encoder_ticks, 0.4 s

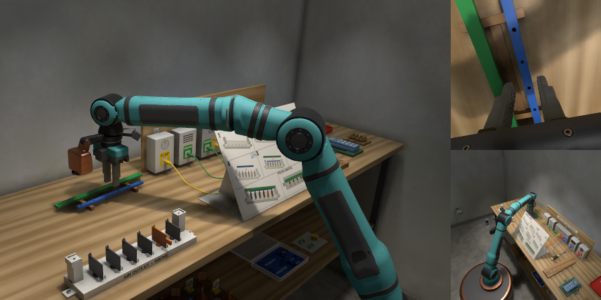R joints -32 26 69 0 84 -67, 786 460 66, 0 0 -100, -99 -16 0, 30. Base. Camera -307 1039 649, 67 -65 -36, -67 -74 6
1680,2347,2837,2049,3003,1284,30,0,0,2048

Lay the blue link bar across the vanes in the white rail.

1680,2350,2880,2049,2957,1284,30,0,0,2048
